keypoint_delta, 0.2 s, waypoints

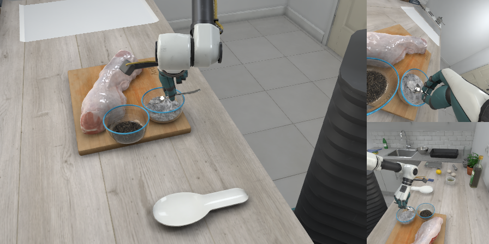R -31 553 771, 12 99 8, -19 -6 98, 2, tips 16 38 124, 24 55 125, 7 55 125, -10 40 62, -22 39 57. Camera 659, 0 64 76, 100 0 0

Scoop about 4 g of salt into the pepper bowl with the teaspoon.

R500500500499500505500500496t500504499i499499499m500498499r500500500l500500501
